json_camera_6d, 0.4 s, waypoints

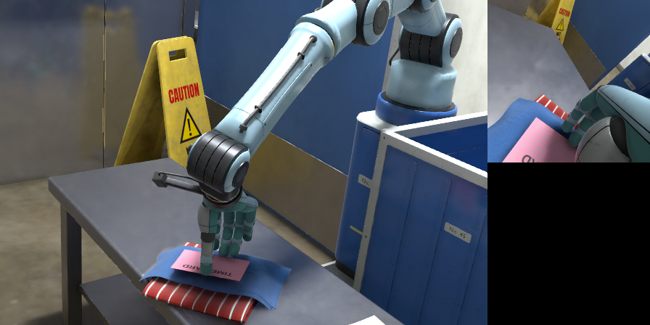R -54 161 1165, -9 92 39, 19 -37 91, 58, tips 19 4 148, 25 86 149, 4 74 152, -15 72 145, -33 106 130. Camera 652, 9 -92 -37
{"arm": {"position": [-0.054, 0.161, 1.165], "rotation": [-0.977, -0.159, 0.141, 0.191, -0.370, 0.909], "gripper": 0.058, "thumb": [0.019, 0.004, 0.148], "index": [0.025, 0.086, 0.149], "middle": [0.004, 0.074, 0.152], "ring": [-0.015, 0.072, 0.145], "little": [-0.033, 0.106, 0.130]}}

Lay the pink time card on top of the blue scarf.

{"arm": {"position": [-0.053, 0.179, 1.167], "rotation": [-0.977, -0.158, 0.141, 0.190, -0.365, 0.911], "gripper": 0.044, "thumb": [0.018, 0.014, 0.149], "index": [0.025, 0.086, 0.149], "middle": [0.005, 0.065, 0.149], "ring": [-0.015, 0.072, 0.145], "little": [-0.033, 0.107, 0.130]}}
